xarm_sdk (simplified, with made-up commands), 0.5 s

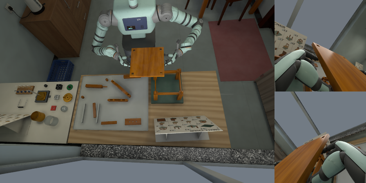R 388 -28 1091, 0 98 -21, 100 0 0, 57, tips 13 -10 103, 13 82 106, 5 37 62. L 388 210 1091, 0 -98 -20, -100 0 0, 56, tips 15 5 103, 13 -90 103, 5 -37 63. Base. Camera 1004 140 2007, -37 -12 -92, -2 99 -12
right.set_servo_cartesian([387.8, -27.8, 1091.2, -179.5, -78.1, 89.5])
right.set_gripper_position(602)
right.move_thumb(13.1, -10.4, 103.2)
right.move_index(13.0, 81.7, 105.7)
right.move_middle(5.1, 36.8, 62.3)
left.set_servo_cartesian([388.1, 209.6, 1090.6, -179.8, -78.6, -89.9])
left.set_gripper_position(595)
left.move_thumb(14.6, 5.3, 103.0)
left.move_index(12.9, -90.5, 103.2)
left.move_middle(4.9, -36.9, 62.7)
base.move(0.0, 0.0, 0.0)

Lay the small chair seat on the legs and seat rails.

right.set_servo_cartesian([387.7, -28.9, 1091.7, -180.6, -78.0, 90.6])
right.set_gripper_position(599)
right.move_thumb(13.3, -9.9, 103.6)
right.move_index(14.2, 81.8, 105.8)
right.move_middle(5.1, 36.8, 62.1)
left.set_servo_cartesian([388.1, 208.2, 1091.3, -180.0, -78.5, -89.8])
left.set_gripper_position(596)
left.move_thumb(16.3, 5.8, 103.0)
left.move_index(14.0, -93.6, 101.1)
left.move_middle(4.9, -36.9, 62.6)
base.move(-0.4, 3.7, 0.0)
